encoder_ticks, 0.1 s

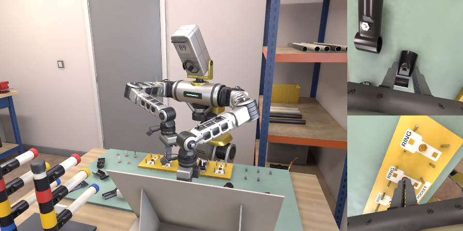R joints 98 2 -104 85 -80 77 -69, 407 63 53, 0 0 -100, -50 -87 0, 4. L joints 96 36 -112 65 103 -75 -45, 561 275 28, 0 0 -100, -95 -33 0, 32. Torso joints 403. Base. Camera 1233 743 582, -75 -59 -29, -61 79 -2
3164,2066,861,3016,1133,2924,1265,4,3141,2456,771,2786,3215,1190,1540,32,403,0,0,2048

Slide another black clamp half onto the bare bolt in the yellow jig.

3164,2066,861,3015,1133,2924,1265,20,3140,2457,771,2786,3215,1191,1540,0,403,0,0,2048
